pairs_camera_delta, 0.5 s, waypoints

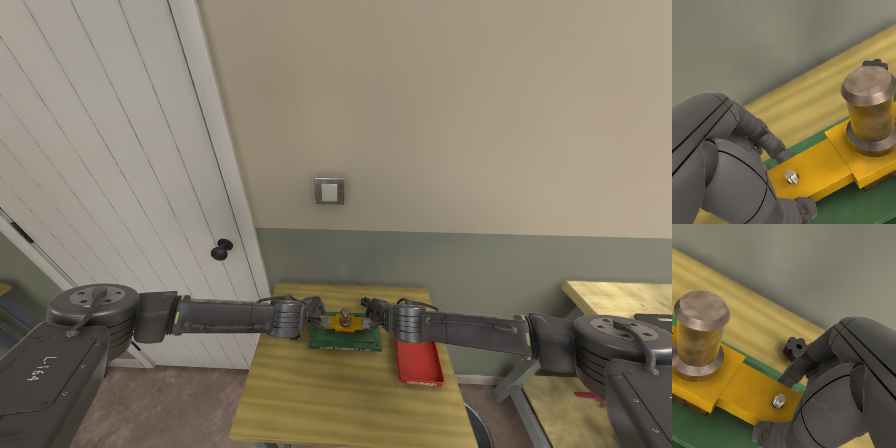R 89 277 666, -31 76 57, 4 -59 81, 15, tips 12 19 104, 12 58 105, 6 37 56, -8 34 51, -18 33 46. L -39 274 671, 31 78 55, -4 59 -81, 16, tips 13 -19 104, 14 -57 105, 6 -37 56, -8 -34 50, -18 -33 45. Base. Camera 671, 0 -81 -59

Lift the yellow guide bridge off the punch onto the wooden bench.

R: position x=+0 y=-22 z=-20 rotation rx=+0.1 ry=+0.0 rz=+0.0 grip=-15 thumb thumb_x=+2 thumb_y=+24 thumb_z=-7 index index_x=+4 index_y=-23 index_z=-8 middle middle_x=+0 middle_y=+1 middle_z=-3 ring ring_x=+0 ring_y=+0 ring_z=-2 little little_x=+0 little_y=+1 little_z=-2 | L: position x=+0 y=-24 z=-21 rotation rx=+0.1 ry=+0.1 rz=+0.1 grip=-15 thumb thumb_x=+3 thumb_y=-24 thumb_z=-8 index index_x=+3 index_y=+25 index_z=-9 middle middle_x=+0 middle_y=+0 middle_z=-2 ring ring_x=+0 ring_y=-1 ring_z=-2 little little_x=+0 little_y=+0 little_z=-2 | base forward=+0 left=+0 turn_left=+0.0
